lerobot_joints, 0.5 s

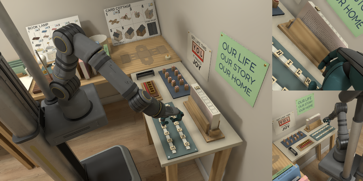R joints 41 24 -11 111 70 31 -98, 418 -300 96, 6 -1 -100, 98 -17 6, 18, tips 14 18 90, 14 61 91, 5 36 62. Torso joints 524. Base. Camera 183 -730 713, 19 74 -65, 92 -37 -15
{"j1.pos": 41.1, "j2.pos": 23.7, "j3.pos": -10.6, "j4.pos": 111.3, "j5.pos": 69.8, "j6.pos": 30.6, "j7.pos": -98.0, "grip.pos": 23, "thumb_x.pos": 13.7, "thumb_y.pos": 17.9, "thumb_z.pos": 90.0, "index_x.pos": 13.8, "index_y.pos": 61.0, "index_z.pos": 91.4, "middle_x.pos": 5.2, "middle_y.pos": 36.5, "middle_z.pos": 62.0, "t1.pos": 523.8, "forward.pos": 0.0, "left.pos": 0.0, "turn_left.pos": 0.0}

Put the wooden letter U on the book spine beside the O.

{"j1.pos": 48.5, "j2.pos": 31.7, "j3.pos": -8.5, "j4.pos": 110.3, "j5.pos": 79.4, "j6.pos": 31.9, "j7.pos": -113.4, "grip.pos": 22, "thumb_x.pos": 13.7, "thumb_y.pos": 17.7, "thumb_z.pos": 90.0, "index_x.pos": 13.1, "index_y.pos": 60.8, "index_z.pos": 92.0, "middle_x.pos": 5.3, "middle_y.pos": 36.8, "middle_z.pos": 61.8, "t1.pos": 523.9, "forward.pos": 0.0, "left.pos": 0.0, "turn_left.pos": 0.0}
